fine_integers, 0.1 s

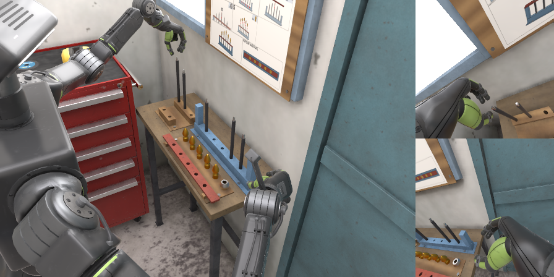R 522 -129 185, 8 76 -64, 99 -10 1, 46, tips 15 16 124, 24 77 125, 6 77 125, -10 40 66, -21 39 59. L 600 558 272, 6 1 -100, -98 -21 -6, 24, tips 15 -28 124, 24 -67 125, 6 -67 125, -10 -40 66, -22 -39 59. Base. Camera 78 -614 818, 39 69 -61, 87 -49 1
52202,-12936,18457,-17964,-16278,-8477,4554,1509,1638,12449,2374,7691,12548,604,7693,12542,-980,4014,6648,-2113,3936,5925,60037,55840,27160,-24033,19439,-615,2412,1476,-2751,12430,2381,-6658,12543,637,-6668,12526,-1027,-4033,6591,-2163,-3873,5944,0,0,0

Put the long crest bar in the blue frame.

52198,-12933,18457,-17961,-16274,-8479,4582,1510,1626,12448,2386,7669,12548,606,7707,12543,-1034,4019,6636,-2083,3940,5922,60060,55775,26737,-24029,19442,-616,2412,1461,-2749,12431,2378,-6652,12545,633,-6742,12528,-1038,-4052,6589,-2129,-3867,5892,-2,13,-2
